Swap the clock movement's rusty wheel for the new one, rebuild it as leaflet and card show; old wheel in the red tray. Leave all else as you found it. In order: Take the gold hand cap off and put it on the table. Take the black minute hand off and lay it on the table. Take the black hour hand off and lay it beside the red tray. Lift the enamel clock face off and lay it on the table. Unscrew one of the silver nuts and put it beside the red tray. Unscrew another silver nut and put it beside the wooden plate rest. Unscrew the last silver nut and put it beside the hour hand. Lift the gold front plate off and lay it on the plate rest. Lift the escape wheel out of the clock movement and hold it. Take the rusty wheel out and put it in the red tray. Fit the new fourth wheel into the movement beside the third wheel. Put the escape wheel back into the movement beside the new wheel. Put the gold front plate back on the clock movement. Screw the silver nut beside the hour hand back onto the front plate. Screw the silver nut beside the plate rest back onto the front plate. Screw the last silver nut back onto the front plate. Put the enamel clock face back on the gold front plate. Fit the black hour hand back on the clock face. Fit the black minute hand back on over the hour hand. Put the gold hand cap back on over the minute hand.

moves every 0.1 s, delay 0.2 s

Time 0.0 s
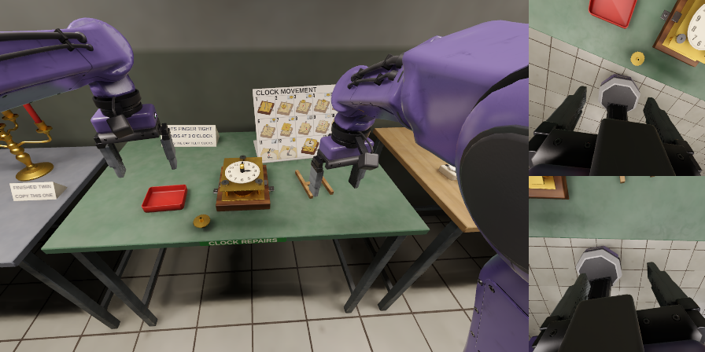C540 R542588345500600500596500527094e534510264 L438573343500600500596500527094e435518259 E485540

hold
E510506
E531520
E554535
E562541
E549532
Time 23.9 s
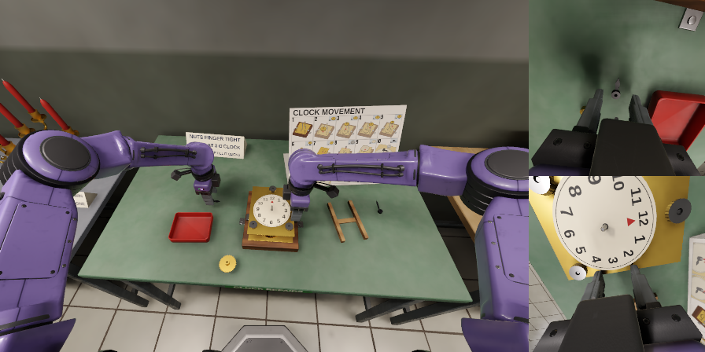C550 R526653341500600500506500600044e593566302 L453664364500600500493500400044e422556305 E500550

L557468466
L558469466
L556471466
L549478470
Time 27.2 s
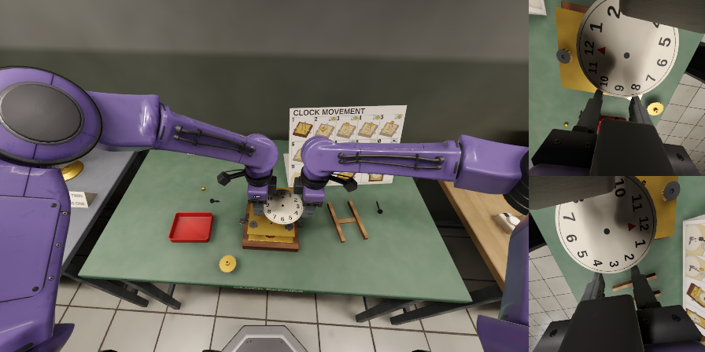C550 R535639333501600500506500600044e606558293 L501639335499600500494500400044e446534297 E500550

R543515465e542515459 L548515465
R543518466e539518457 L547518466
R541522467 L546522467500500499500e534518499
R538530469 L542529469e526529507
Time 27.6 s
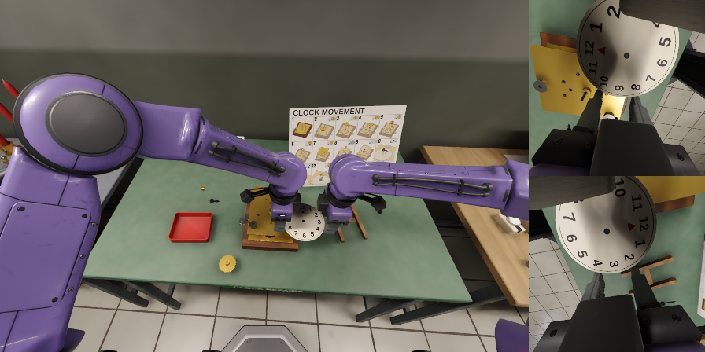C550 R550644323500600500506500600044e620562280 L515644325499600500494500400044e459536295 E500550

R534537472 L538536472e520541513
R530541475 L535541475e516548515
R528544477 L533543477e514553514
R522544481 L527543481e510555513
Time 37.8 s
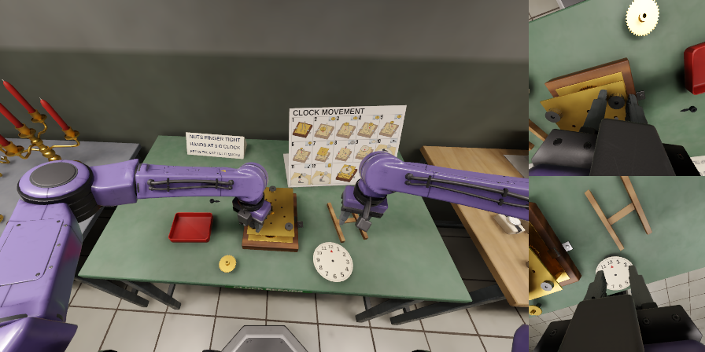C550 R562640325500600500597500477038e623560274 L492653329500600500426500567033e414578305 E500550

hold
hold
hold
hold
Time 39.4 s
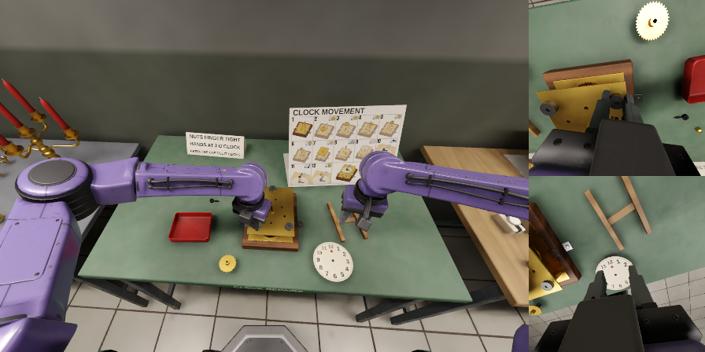C550 R562640325500600500597500477038e623559274 L492653329500600500401500515024e416574305 E500550

L500500500500420500500
L500500500500419500500e508481501
L500500500500419500500
L500500500500419500500e508481500
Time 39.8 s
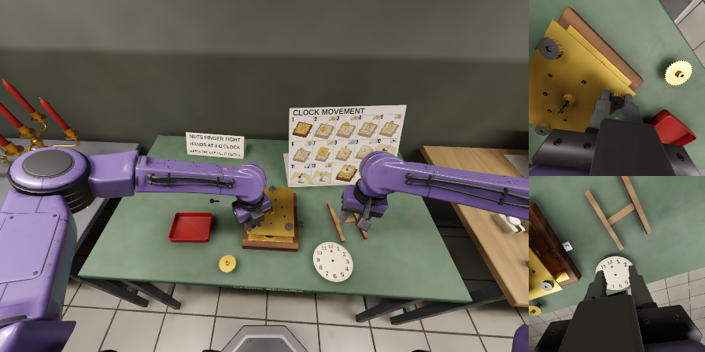C550 R562640325500600500597500477038e623559274 L492653330500600500426500432024e418567306 E500550

L500500500500420500500
L500500500500420500500e510479499
L500500500500420500500
L500500500499420500500e513479498
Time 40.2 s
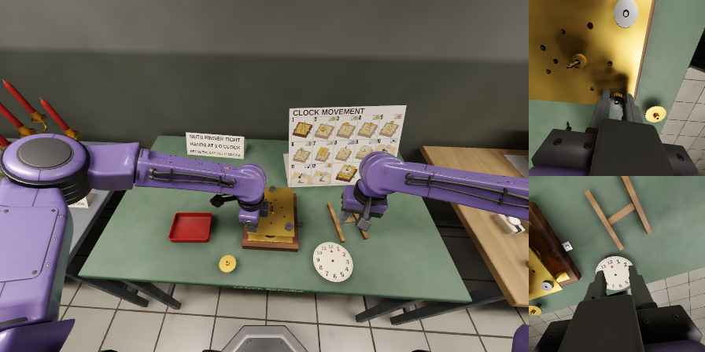C550 R562640325500600500597500477038e623560274 L492653330500600500507500400024e421561306 E500550

L500500500499419500500e514477497
L500500500499419500500e516478497
L500500500499419500500e518477496
L500500500499420500500
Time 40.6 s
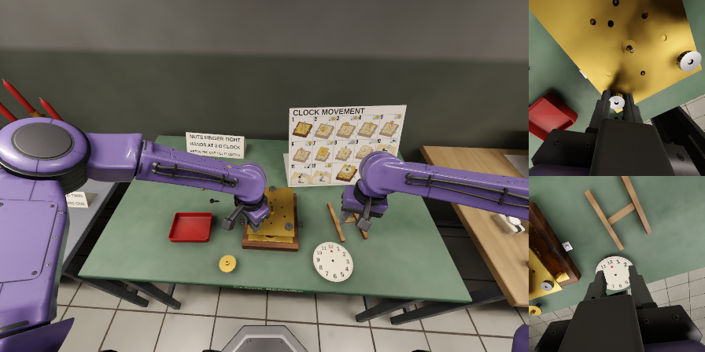C550 R562640325500600500597500477038e623559274 L492653330500600500582500443024e426553305 E500550

L500500500500420500500e522476494
L500500500500420500500
L499500500500433501500e521480493
L499500500500457501500
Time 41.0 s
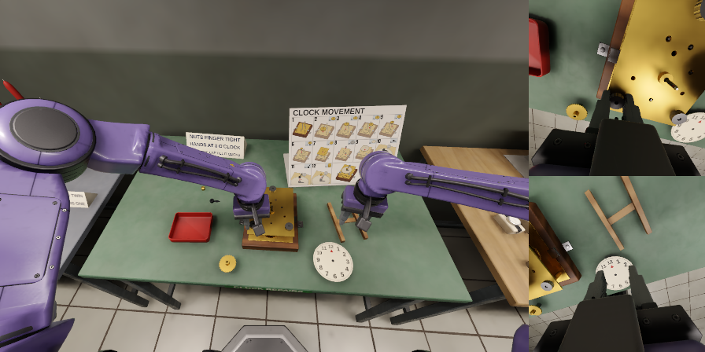C550 R562640325500600500597500477038e623559274 L492653330500600500596500529024e432545303 E500550

L499500500500479501500
hold
hold
hold
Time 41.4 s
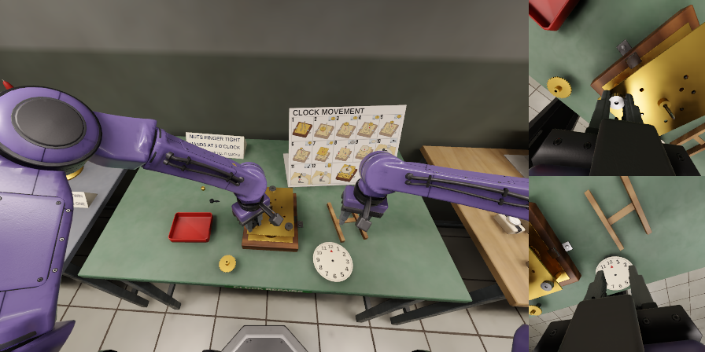C550 R562640325500600500597500477038e623559274 L492653329500600500578500562024e436542302 E500550

L500500500500500500510
hold
hold
hold
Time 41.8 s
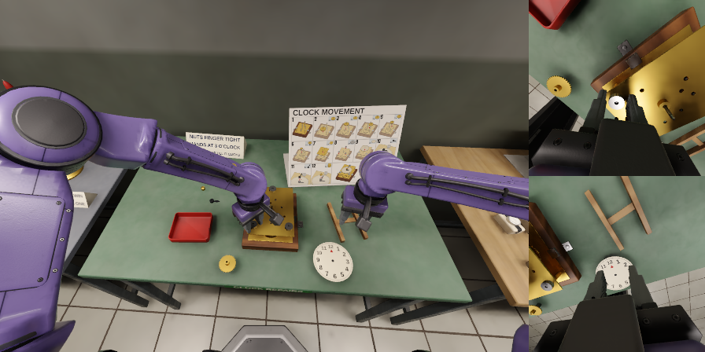C550 R562640325500600500597500477038e623559274 L492653329500600500578500563034e436542302 E500550

L500500500500504500500
L500500500500525500500
L500500500500549500500e483516506
L500500500500568500500
L499500500500576500500e475527508
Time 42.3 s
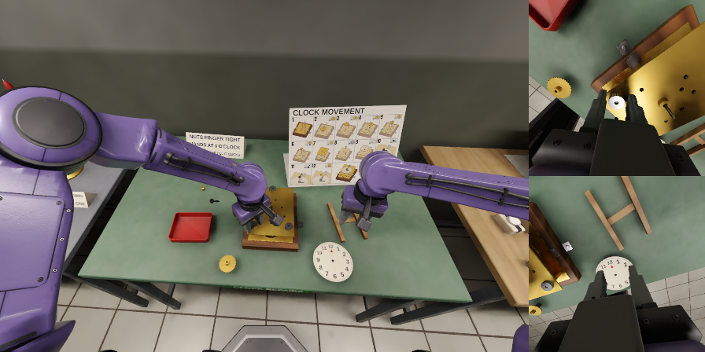C550 R562640325500600500597500477038e623559274 L492653329500600500586500552034e434544303 E500550

L499500500500579500500
L499500500500580500500e478526505
L500500500500580500500
L500500500500580500500e482525503
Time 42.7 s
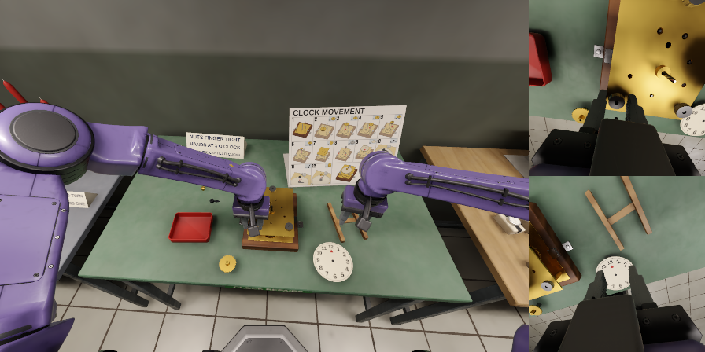C550 R562640325500600500597500477038e623560274 L492653329500600500596500471034e427552305 E500550

L500500500500580500500
L500500500500580500500e485525502
L500500500501580500500
L500500500501580499500e487522500
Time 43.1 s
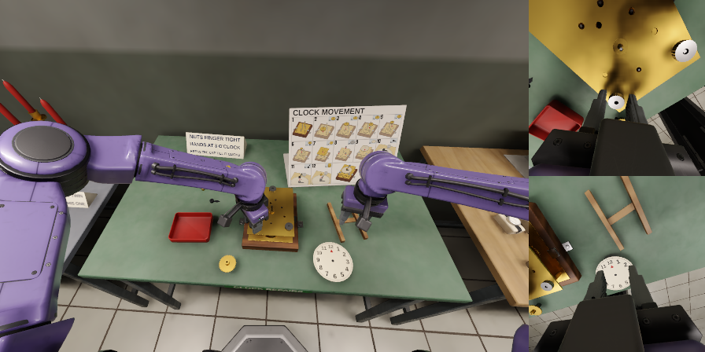C550 R562640325500600500597500477038e623559274 L492653329500600500537500407034e421560306 E500550

L500500500500581500500e489523500
L500500500500581500500
L500500500500580500500e491520499
L500500500500580500500
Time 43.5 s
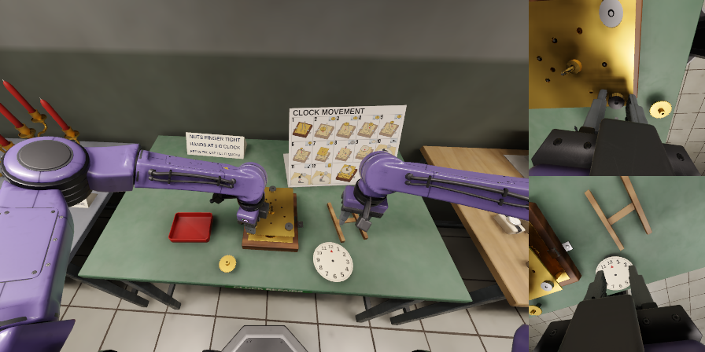C550 R562640325500600500597500477038e623559274 L492653329500600500451500413034e418567306 E500550

L500500500500580500500e493521499
L500500500500580500500
L500500500500580499500e494521498
L499501500500580499500
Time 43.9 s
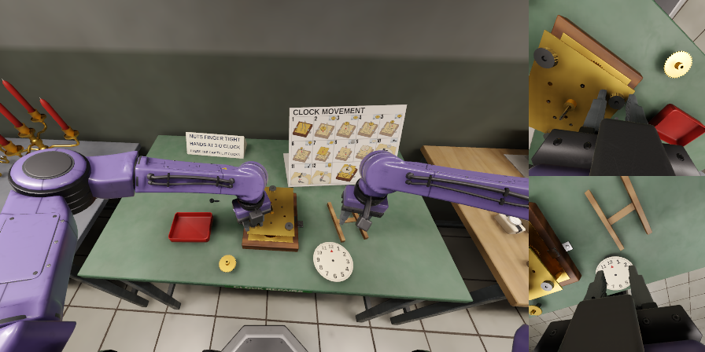C550 R562640325500600500597500477038e623559274 L492653329500600500401500484034e416573305 E500550

L500500500500580499500e494519497
L500500500500577500500
L500500500500556500500
hold
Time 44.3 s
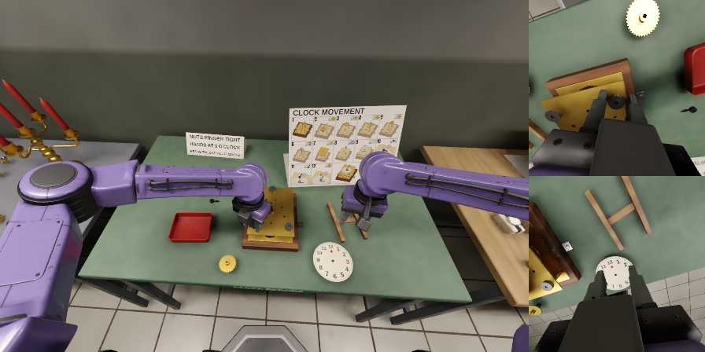C550 R562640325500600500597500477038e623559274 L492653329500600500426500567034e414579305 E500550

L500500500500512500500
hold
hold
hold
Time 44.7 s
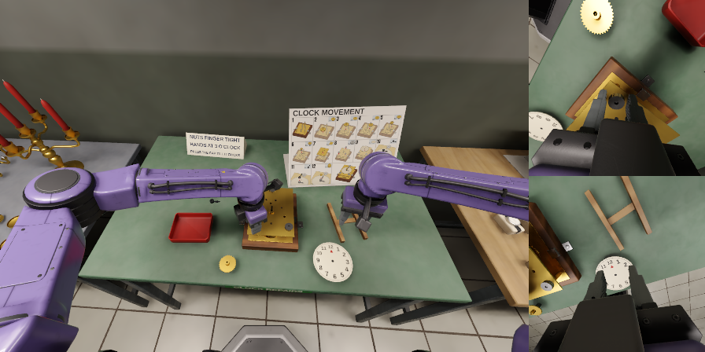C550 R562641325500600500597500477038e623560274 L492654329500600500456500590034e414580305 E500550

L500500500500500500467
hold
hold
hold
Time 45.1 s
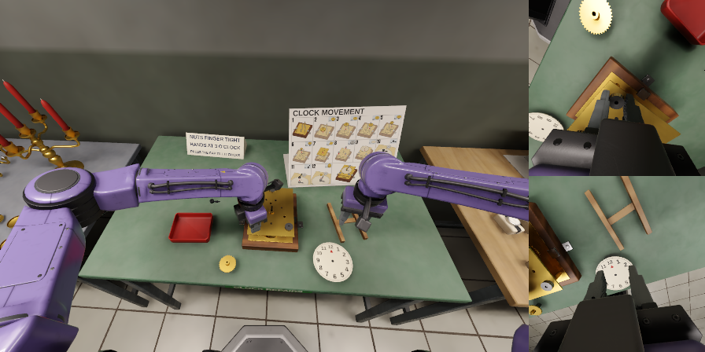C550 R562641325500600500597500477038e623560274 L492654329500600500456500590024e414580305 E500550

L500500500500487500500e500501500
L500500500500463500500
L500500500500440500500e500488501
L500500500500427500500e503485502
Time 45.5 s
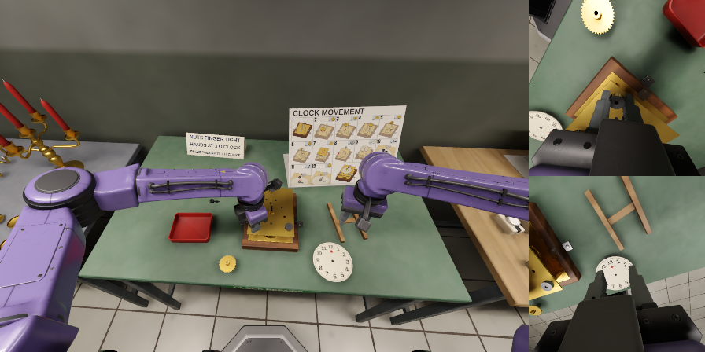C550 R562640325500600500597500477038e623560274 L492653329500600500445500583024e414580305 E500550

L500500500500422500500
L500500500500420500500e505484502
L500500500500420500500
L500500500500420500500e505482501
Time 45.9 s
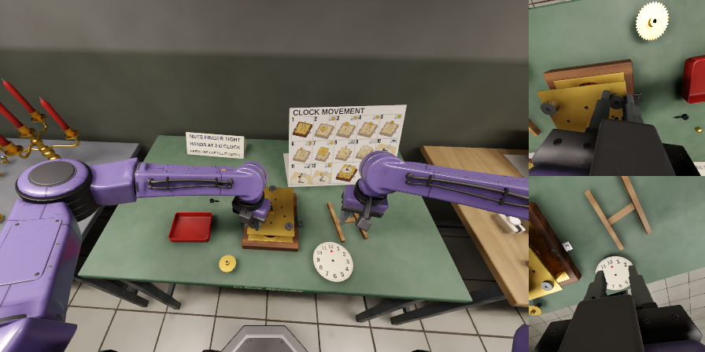C550 R562640325500600500597500477038e623559274 L492653330500600500401500515024e415574305 E500550

L500500500500420501500e506481501
L500500500500419501500
L500500500500419501500e509481501
L500500500500419501500
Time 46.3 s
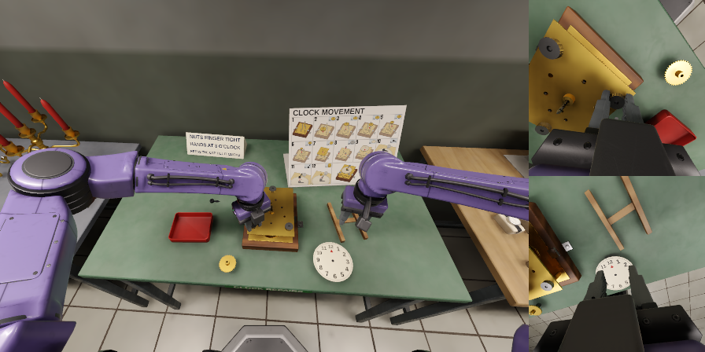C550 R562640325500600500597500477038e623559274 L492653330500600500426500432024e417568306 E500550

L500500500500420500500e510480500
L500500500499420500500
L500500500499420500500e512479499
L500500500499420500500
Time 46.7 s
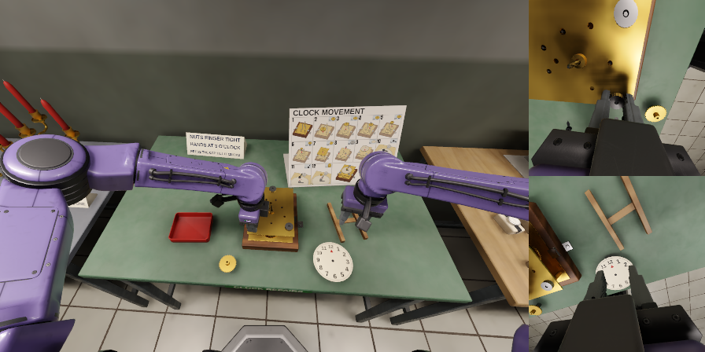C550 R562640325500600500597500477038e623560274 L492653330500600500507500400024e420561306 E500550

L500500500499419500500e515479498
L500500500499419500500
L500500500500419500500e517478496
L500500500500420500500
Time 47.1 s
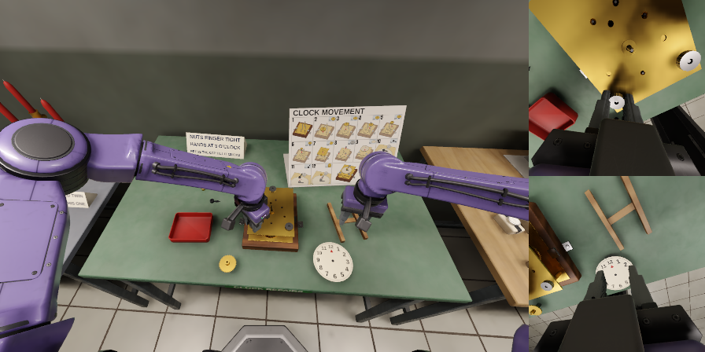C550 R562640325500600500597500477038e623560274 L492653330500600500582500443024e425554305 E500550

L500500500500420500500e521477494
L500500500500420500500
L499500500500433500500e520481494
L499500500500457500500
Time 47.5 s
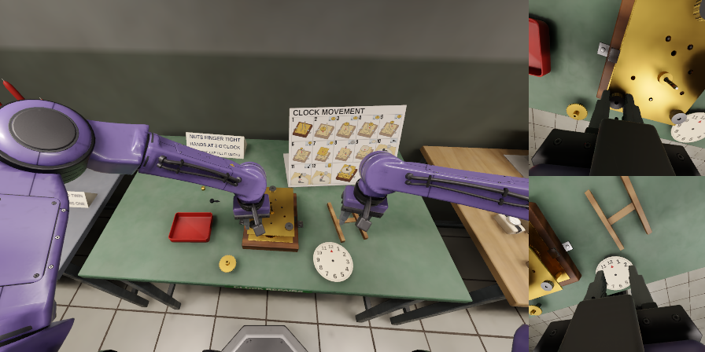C550 R562640325500600500597500477038e623559274 L492653329500600500596500529024e432546303 E500550

L499500500500479500500
hold
hold
hold
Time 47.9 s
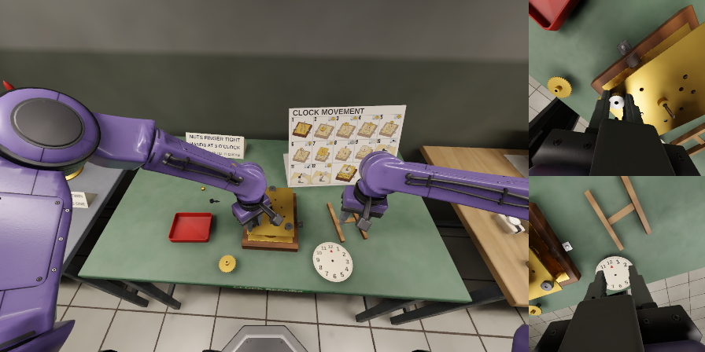C550 R562640325500600500597500477038e623559274 L492653329500600500578500562024e435543302 E500550

L500500500500500500510
L500500500500500500509
L500500500
hold
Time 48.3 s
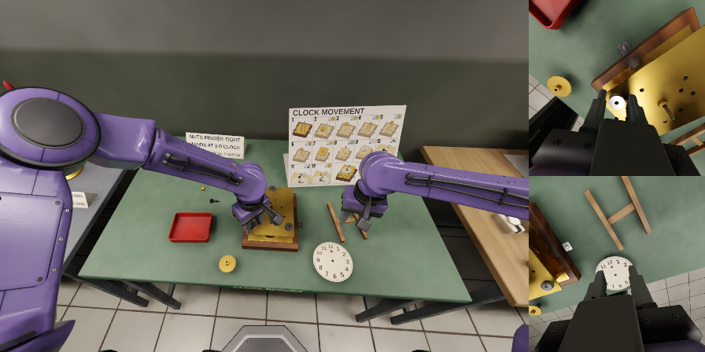C550 R562640325500600500597500477038e623560274 L492653329500600500578500563033e435543302 E500550

L500500500500505500500
L500500500500525500500
L500500500500549500500e484517506
L500500500500568500500
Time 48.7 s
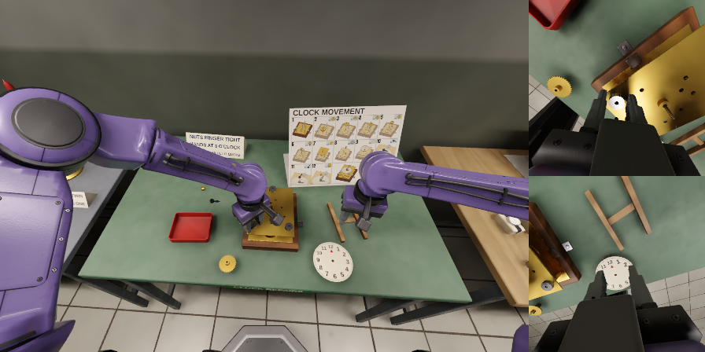C550 R562640325500600500597500477038e623559274 L492653329500600500582500557033e435543302 E500550

L499500500500576500500e476526507
L499500500500579500500
L500500500500580500500e479526505
L500500500500580500500
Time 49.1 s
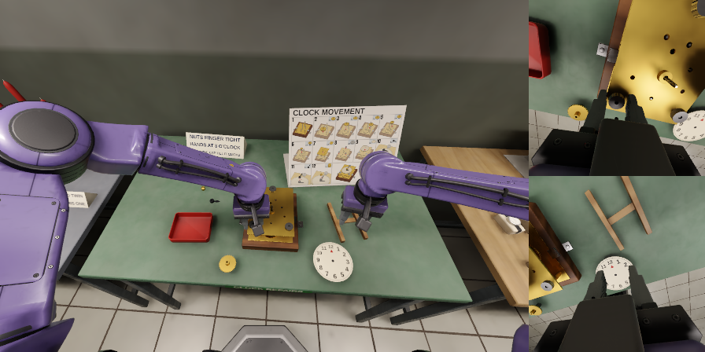C550 R562640325500600500597500477038e623559274 L492653329500600500598500482033e428550304 E500550

L500500500500580500500e482525503
L500500500500580500500
L500500500500580500500e486526502
L500500500500580500500
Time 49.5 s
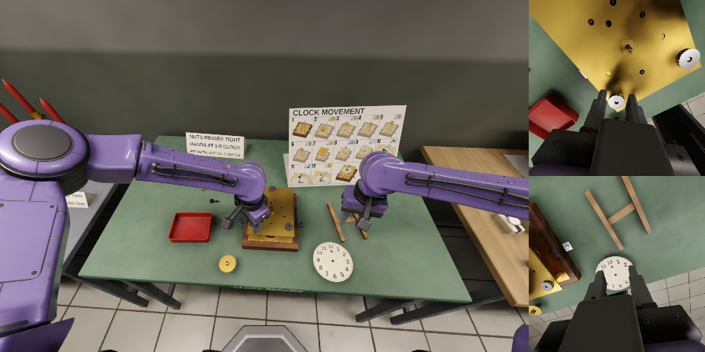C550 R562640325500600500597500477038e623560274 L492653329500600500547500412033e422558305 E500550

L500500500500580500500e487522500
L500500500500580500500
L500500500500580499500e492521500
L500500500500580499500
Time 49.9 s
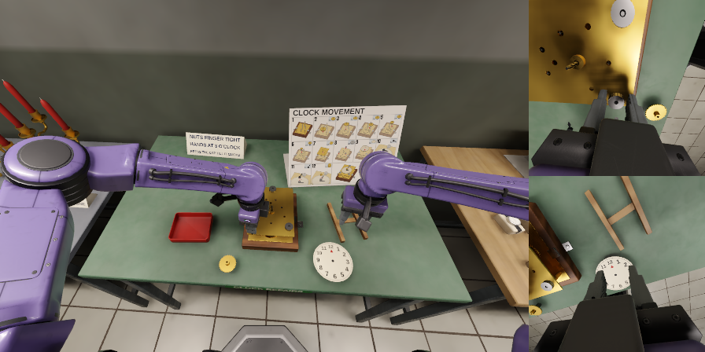C550 R562640325500600500597500477038e623560274 L492653329500600500461500408033e419565306 E500550

L500500500500580499500e492522499
L499500500501580500500
L500500500501580500500e494520498
L500500500501580500500
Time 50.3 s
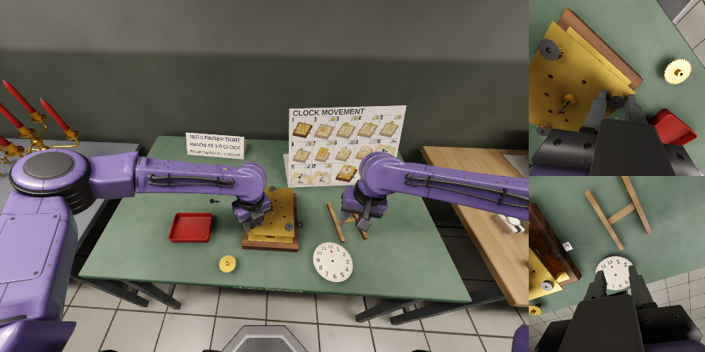C550 R562641325500600500597500477038e623560274 L492653329500600499404500473033e416572305 E500550

L500500500500580500500e496521498
L500500500500580500500
L500501500500576500500e495519497
R500500500 L500501500500556500500
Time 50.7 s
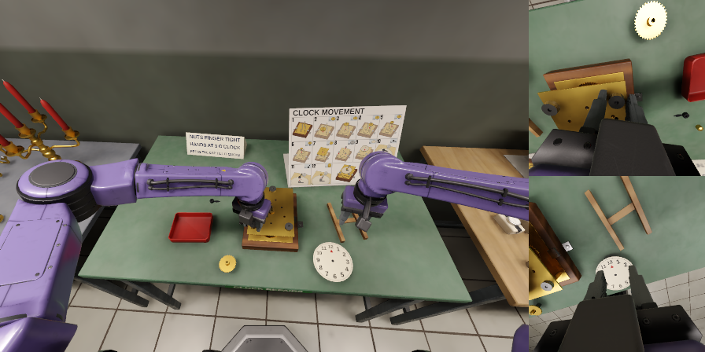C550 R562640325500600500597500477038e623560274 L492653329500600500418500558033e414578305 E500550

hold
hold
hold
hold
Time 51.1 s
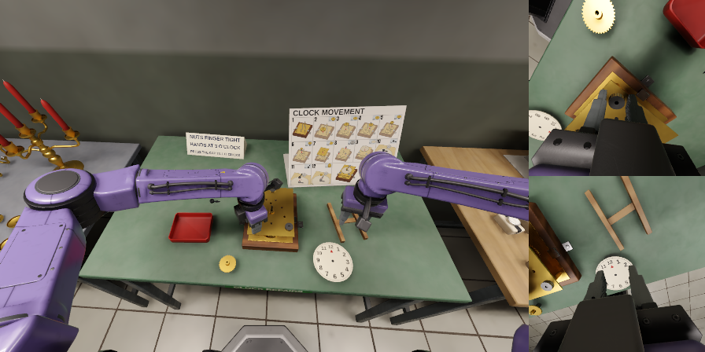C550 R562640325500600500597500477038e623560274 L492653329500600500455500589033e414581304 E500550

hold
L499500500500500500467
hold
hold
hold
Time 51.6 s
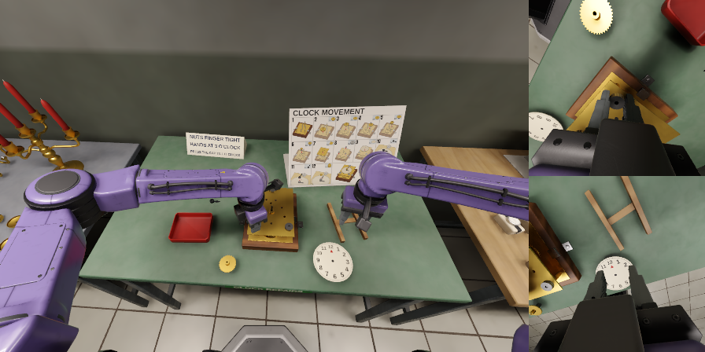C550 R562640325500600500597500477038e623560274 L492653329500600500455500590024e414581304 E500550

L500499500500487500500
L500499500500463500500e501493501
L500499500500440500500
L500499500500427500500e503485502
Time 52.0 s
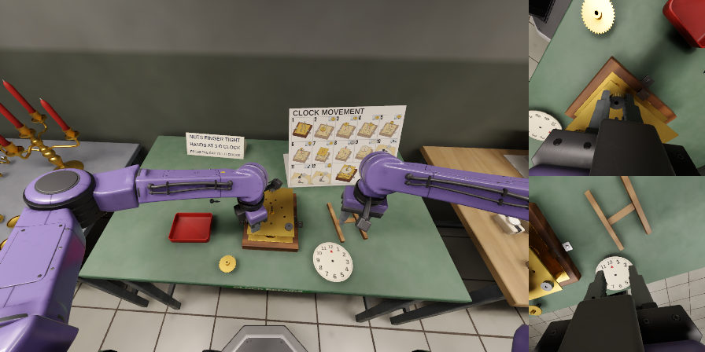C550 R562640325500600500597500477038e623560274 L492653329500600500444500583024e414580305 E500550

L500499500500422500500
L500499500500421500500e505484502
L500499500500420500500
L500499500500420500500e504483501
